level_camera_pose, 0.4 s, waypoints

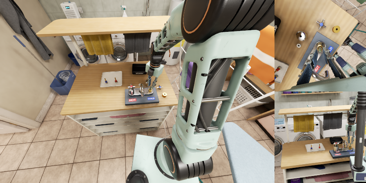R 106 522 458, 0 100 0, 78 0 -63, 24. Camera 645, 0 80 60, 100 0 0
R527631365500600500578500437024

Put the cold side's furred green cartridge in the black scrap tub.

R527636365500600500578500437024
